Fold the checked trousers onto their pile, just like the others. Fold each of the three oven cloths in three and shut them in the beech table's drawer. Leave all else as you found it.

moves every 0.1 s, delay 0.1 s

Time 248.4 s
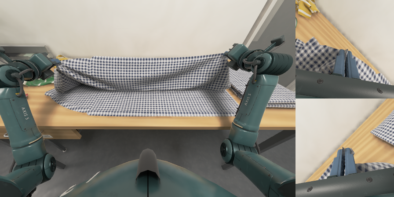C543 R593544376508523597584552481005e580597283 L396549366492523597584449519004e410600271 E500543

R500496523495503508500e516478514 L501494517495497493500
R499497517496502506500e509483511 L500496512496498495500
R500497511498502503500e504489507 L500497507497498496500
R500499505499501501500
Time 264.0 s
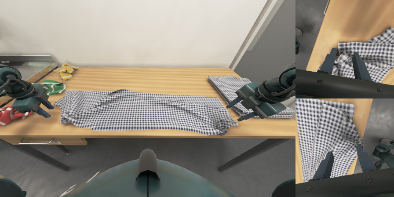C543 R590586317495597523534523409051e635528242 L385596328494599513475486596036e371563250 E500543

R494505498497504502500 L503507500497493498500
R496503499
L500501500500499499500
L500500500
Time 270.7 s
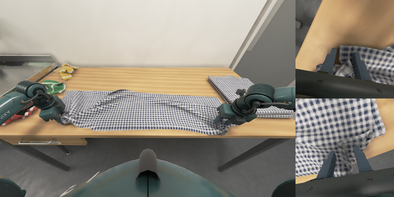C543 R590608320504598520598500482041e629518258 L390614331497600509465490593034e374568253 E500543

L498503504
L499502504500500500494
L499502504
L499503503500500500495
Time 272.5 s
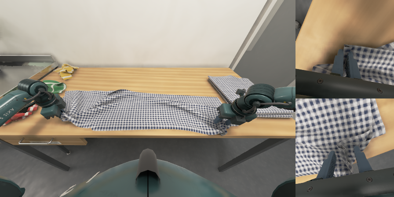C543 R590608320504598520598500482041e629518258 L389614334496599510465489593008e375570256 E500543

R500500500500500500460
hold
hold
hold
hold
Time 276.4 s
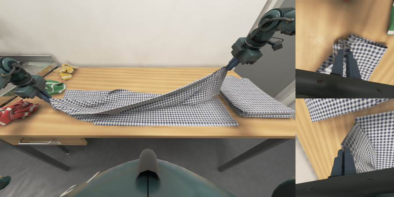C543 R603563373500594534503534406003e610504279 L365598352500598519499481598008e379563270 E500543

L498500501
hold
hold
hold
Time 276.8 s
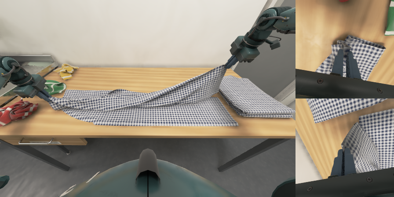C543 R603563375500594535500535406003e609504281 L364597353500598520500480598008e379562271 E500543

hold
R500500499
L499500499
hold
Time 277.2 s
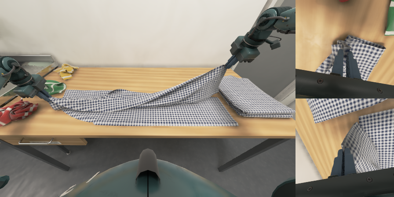C543 R603563375500594535500535406003e609504281 L364598353500598520500480598008e379562271 E500543

L500500500500501500500
L500500500
hold
hold
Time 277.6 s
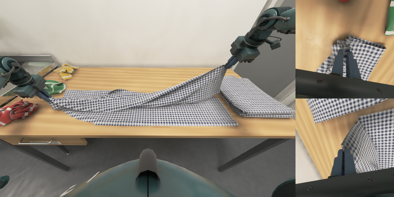C543 R603563375500594535500535406003e609504281 L364598353500598520500480598008e379562271 E500543

hold
hold
hold
hold
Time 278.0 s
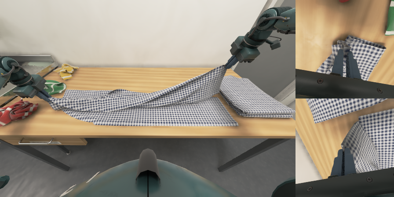C543 R603563375500594535500535406003e609504281 L364598353500598520500480598008e379562271 E500543

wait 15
R502499499 L499495502
R504498497 L499490505
R507497496 L498486508
R508497495 L498483510
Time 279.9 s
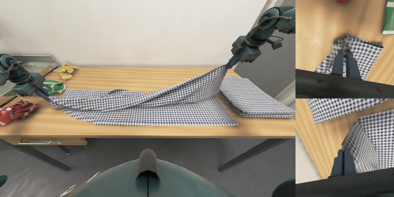C543 R604562374500594535500535406003e609504281 L363595354501598520500480598008e379561272 E500543

R508496495 L498481510
R507496495 L497480510
R508496495 L497480510
R508497495 L497481510500500501500
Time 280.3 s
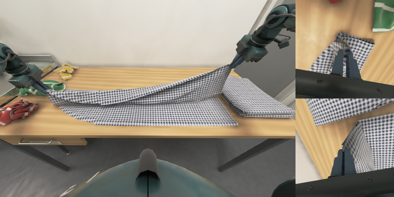C543 R608561372500594535500535406003e611504278 L362587358501598519500481598008e382557279 E500543

R508496495500500500500 L498481510
R508496495 L497481510
R508496495 L497480510
R508497495 L497480510
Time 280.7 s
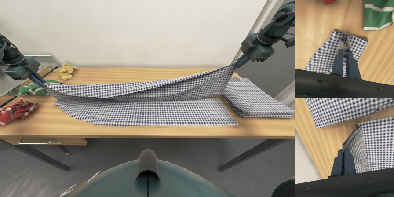C543 R611560370500594535500535406003e613504276 L361579363500598519500481598008e386551285 E500543

R508496495 L497481511501499501500
R508496495 L497482510
R507497496 L497485508
R505498497 L498489505
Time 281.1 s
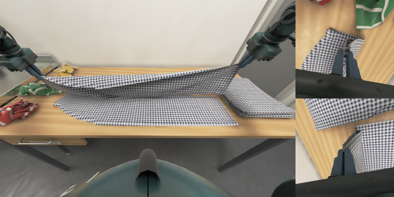C543 R614558368500594534500534406003e615504274 L360571367500598520500480598008e391542291 E500543

R503499498 L499494502
hold
hold
hold
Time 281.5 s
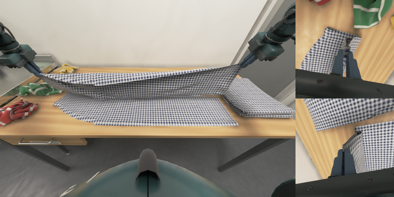C543 R615558367500594534500534406003e615504273 L360569368500598520500480598008e393538293 E500543

hold
B508500500
B522500500
L499502502 B538500500
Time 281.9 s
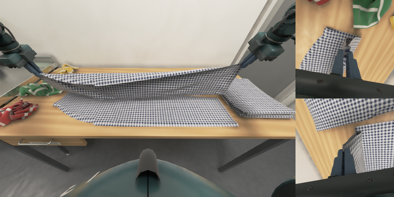C543 R615557368500594535500535406003e615504273 L360568368500598520500480598008e393538293 E500543

B549500500
B554500500
R501500501 B551500500
B542500499
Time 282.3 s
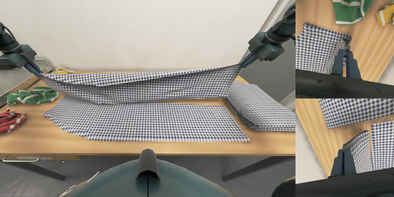C544 R615558367500594534500534406003e615504270 L360569368500598520500480598008e393538290 E500543

B526500499
B510500500
hold
hold
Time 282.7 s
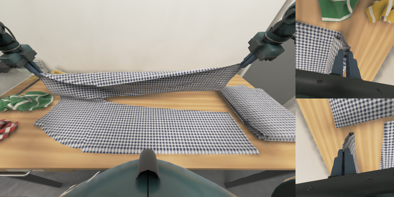C544 R615558368500594534500534406003e615504273 L360569368500598520500480598008e393538293 E500543

hold
hold
hold
R500500500 L500500500
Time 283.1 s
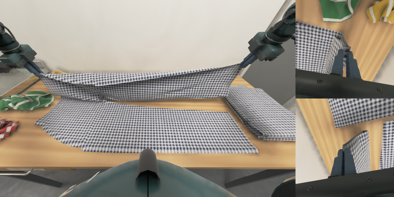C543 R615558368500594534500534406003e615504273 L360569368500598520500480598008e393538293 E500543

R500500500 L500500500
R500500500500500500500
hold
hold
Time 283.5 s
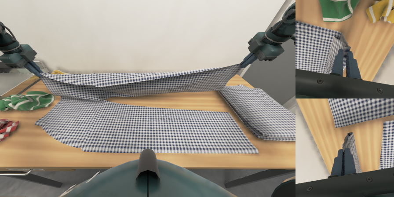C543 R615558368499594534500534406003e615504273 L361569368500598520500480598008e393538293 E500543

hold
hold
hold
hold
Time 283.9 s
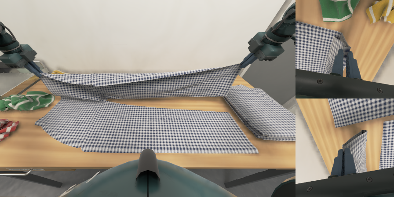C543 R615558368499594534500534406003e615504273 L361569368500598520500480598008e393538293 E500543

hold
hold
hold
hold
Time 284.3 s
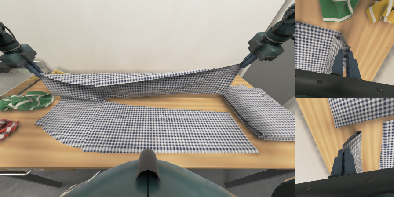C543 R615558368499594534500534406003e615504273 L361569368500598520500480598008e393538293 E500543

hold
hold
hold
hold
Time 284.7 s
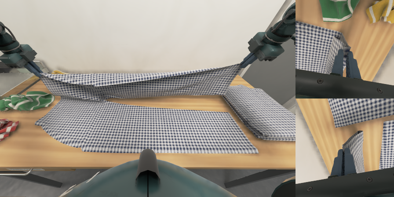C543 R615558368499594534500534406003e615504273 L361569368500598520500480598008e393538293 E500543

hold
hold
hold
hold
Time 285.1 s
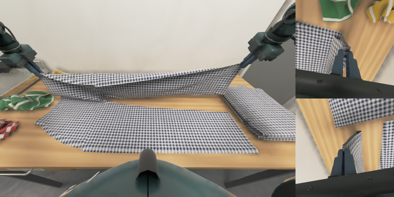C543 R615558368499594534500534406003e615504273 L361569368500598520500480598008e393538293 E500543

hold
hold
hold
hold
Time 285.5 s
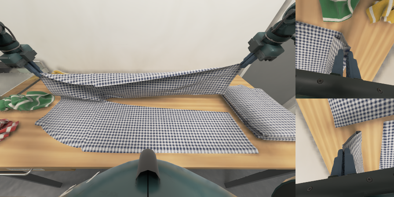C543 R615558368499594534500534406003e615504273 L361569368500598520500480598008e393538293 E500543

hold
hold
hold
hold
